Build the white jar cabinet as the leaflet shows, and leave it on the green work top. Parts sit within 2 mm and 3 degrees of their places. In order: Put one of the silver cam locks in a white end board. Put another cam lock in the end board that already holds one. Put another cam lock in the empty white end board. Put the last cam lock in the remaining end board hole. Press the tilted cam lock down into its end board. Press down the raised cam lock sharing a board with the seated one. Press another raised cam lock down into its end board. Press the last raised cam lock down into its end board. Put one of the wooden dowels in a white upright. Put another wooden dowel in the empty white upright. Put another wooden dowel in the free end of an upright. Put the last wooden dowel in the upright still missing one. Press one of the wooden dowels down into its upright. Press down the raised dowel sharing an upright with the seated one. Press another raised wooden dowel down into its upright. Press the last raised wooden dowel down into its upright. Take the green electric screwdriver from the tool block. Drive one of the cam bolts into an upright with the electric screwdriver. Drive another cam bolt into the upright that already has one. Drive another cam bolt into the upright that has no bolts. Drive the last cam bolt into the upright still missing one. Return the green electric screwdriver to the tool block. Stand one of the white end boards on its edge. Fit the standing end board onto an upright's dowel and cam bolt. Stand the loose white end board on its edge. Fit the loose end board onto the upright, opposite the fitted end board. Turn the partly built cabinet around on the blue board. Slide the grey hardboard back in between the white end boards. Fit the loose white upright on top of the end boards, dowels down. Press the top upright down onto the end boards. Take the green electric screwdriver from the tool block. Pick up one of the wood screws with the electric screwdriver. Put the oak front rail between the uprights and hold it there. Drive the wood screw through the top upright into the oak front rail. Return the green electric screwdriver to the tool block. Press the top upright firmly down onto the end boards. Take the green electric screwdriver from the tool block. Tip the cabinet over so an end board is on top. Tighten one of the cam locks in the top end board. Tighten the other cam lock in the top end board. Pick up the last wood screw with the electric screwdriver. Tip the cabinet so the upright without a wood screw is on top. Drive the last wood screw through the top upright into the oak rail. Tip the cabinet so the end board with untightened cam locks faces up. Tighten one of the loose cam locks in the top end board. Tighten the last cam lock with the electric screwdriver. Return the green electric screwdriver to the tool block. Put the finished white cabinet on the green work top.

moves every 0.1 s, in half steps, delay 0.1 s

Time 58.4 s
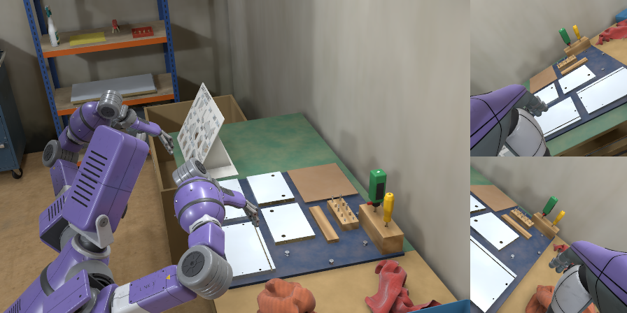C529 R487720551500600500594500534096t515488623i521606624m504606625r487607622e475691470 L422707633500600500406500466096t515512623i521394624m504394625r487393622e343707638

hold
B504502499
B513506495
B526512490
B539517485
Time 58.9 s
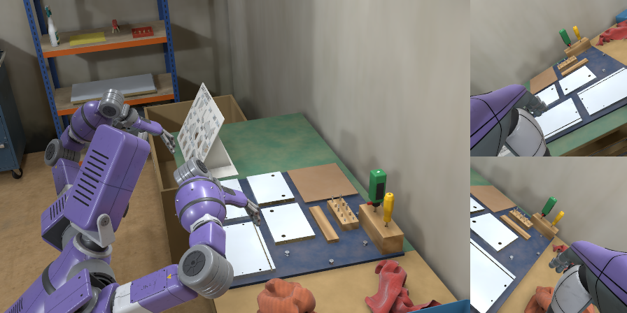C529 R489720552501600500595499533096t515488623i521606624m504606625r487607622e476691471 L425706634500600500406501467096t515512623i521394624m504394625r487393622e346707640

B549521481
B555524478
B557525478
B556524479
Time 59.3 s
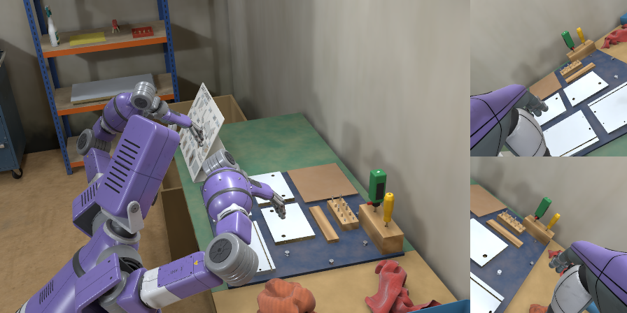C529 R509720561500600500596500527096t515488623i521606624m504606625r487607622e489691479 L449707647500600500404500473096t515512623i521394624m504394625r487393622e367707655

B551522480
B543519483
B532514487
B519508492
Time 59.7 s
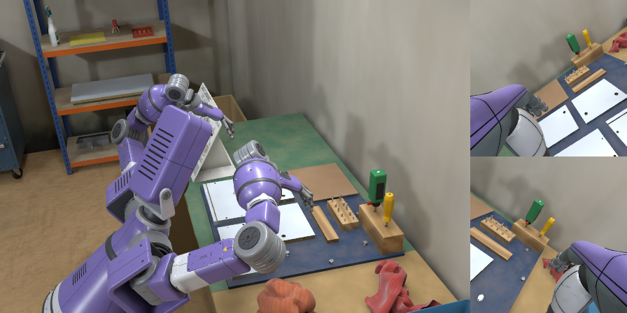C529 R528721569500600500598500522096t515488623i521606624m504606625r487607622e504691489 L473707658500600500402500478096t515512623i521394624m504394625r487393622e393707671

hold
hold
hold
hold
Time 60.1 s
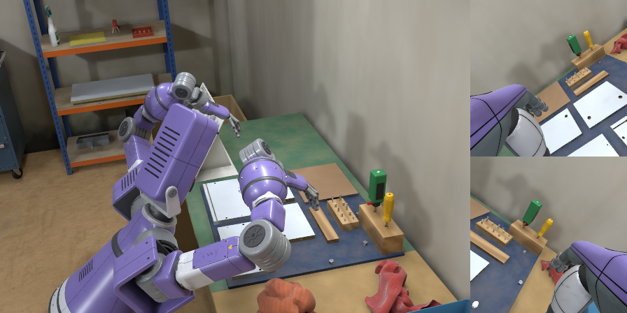C529 R530720569500600500598500521096t515488623i521606624m504606625r487607622e508691490 L476707659500600500402500479096t515512623i521394624m504394625r487393622e399707674

hold
hold
hold
hold
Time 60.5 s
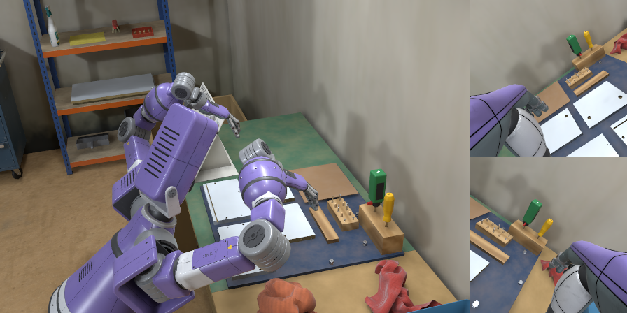C529 R530720569500600500598500521096t515488623i521606624m504606625r487607622e508691490 L476707659500600500402500479096t515512623i521394624m504394625r487393622e399707674

R502508501e511522506 L502508501e502506501
R502522501e524554512 L502522501e504522501
R502536501e528574516 L503534500e507536504
R500536500e524570515 L500534500e507540504
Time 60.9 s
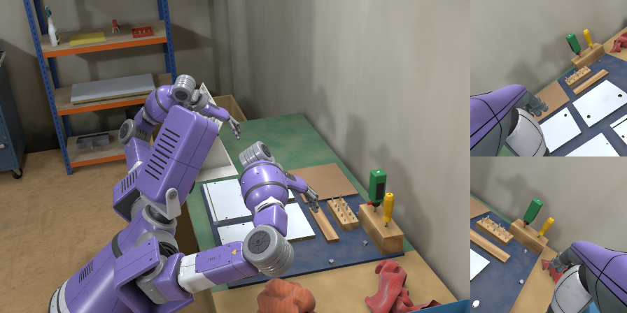C529 R530723569500600500598500521096t515488623i521606624m504606625r487607622e510696491 L476710659500600500402500479096t515512623i521394624m504394625r487393622e399709675

R498522499e517550511 L497524500e506530502
Re509528508
L498500499
hold
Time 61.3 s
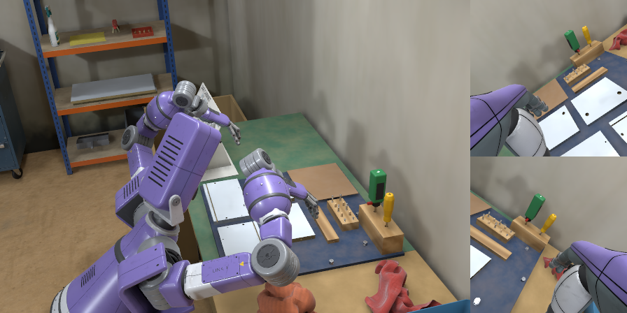C529 R530727569500600500598500521096t515488623i521606624m504606625r487607622e514707494 L476714659500600500402500479096t515512623i521394624m504394625r487393622e400715675

hold
hold
hold
Ri498500500m500487500r500495501
Ri496500500m500461491r500472499
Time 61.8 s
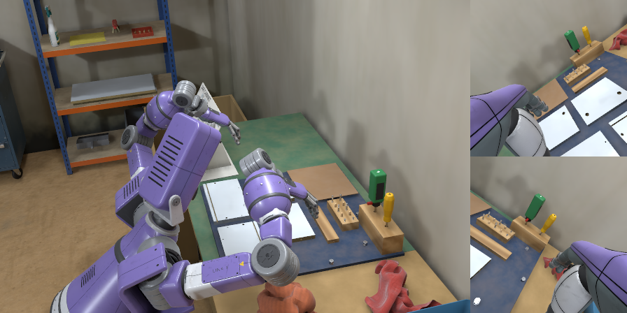C529 R530727569500600500598500521096t515488623i521606624m504606625r487607622e514707494 L476714659500600500402500479096t515512623i521394624m504394625r487393622e400715675

Ri495500500m501443468r501440477
Rm502453453r502441452
Ri498500500m502476459r505465451
Rm501494478r502491467
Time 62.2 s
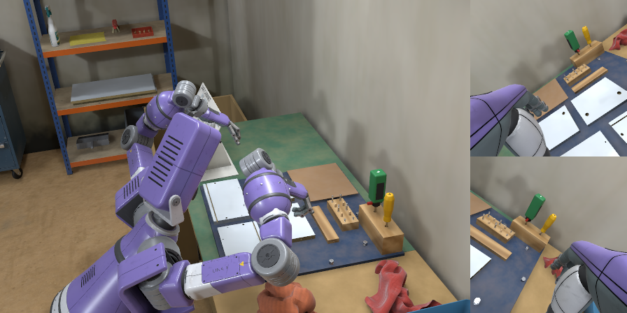C529 R530727569500600500598500521072t515488623i516604624m505546588r490543589e514707494 L476714659500600500402500479096t515512623i521394624m504394625r487393622e400715675

Rr500499487
Rr500500494
R499508504500496500500t500504501i499496501
R497530516500488500500t500510501i499490501e498498493
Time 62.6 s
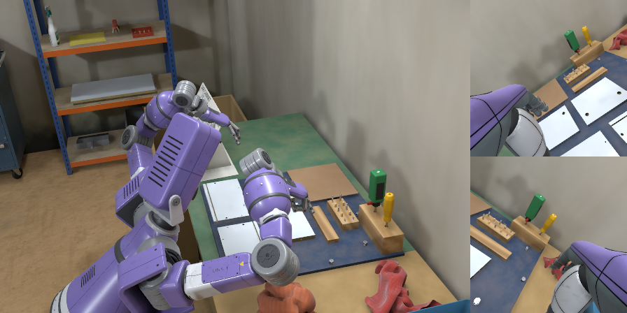C529 R530727569500600500598500521072t515488623i516605624m506544575r490540567e514707494 L476714659500600500402500479096t515512623i521394624m504394625r487393622e400715675

R497554526499478502500t500511501i500489501e502510494
R496574536497468503500t500513500i500487500
R495586543499462504500t500512500i500487500
R494588547500462503500t500513500i500487500
